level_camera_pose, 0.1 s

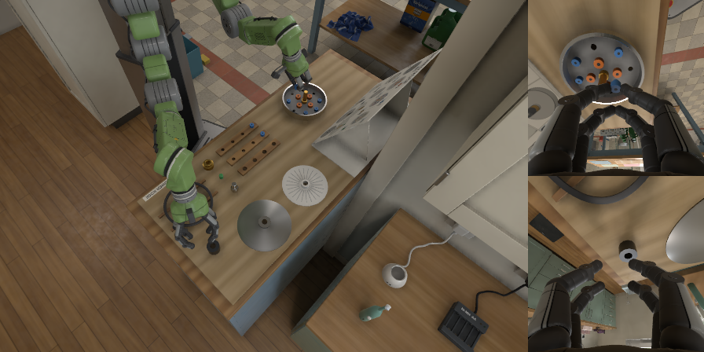R -161 855 289, 13 91 -40, 95 0 31, 36, tips 18 -26 146, 18 26 147, -18 26 147, -18 -26 147. L 147 848 876, 28 94 18, -54 0 84, 11, tips 18 13 147, 18 -14 147, -18 -6 146, -18 5 146. Base. Camera 1835, 2 87 49, 100 -2 0
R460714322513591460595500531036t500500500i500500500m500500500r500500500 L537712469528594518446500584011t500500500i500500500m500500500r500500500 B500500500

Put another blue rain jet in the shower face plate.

L549711475526594523433500574000t500491496i501514494m500510495r500489495
